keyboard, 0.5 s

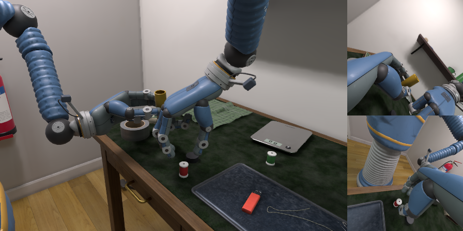R 32 389 650, 0 100 0, -100 0 2, 53, tips 26 35 198, 42 114 200, 11 114 199, -18 65 106. L -53 311 784, 98 -2 -18, -18 12 -98, 30, tips 26 -46 198, 41 -102 200, 11 -101 199, -19 -69 90. Camera 482, 0 40 92, 100 0 0

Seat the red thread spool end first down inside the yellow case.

R> f34 s5 x14 thumb 1 8 -2 index -1 -5 -1 middle -1 -4 -1 ring 0 0 -2 L> x15
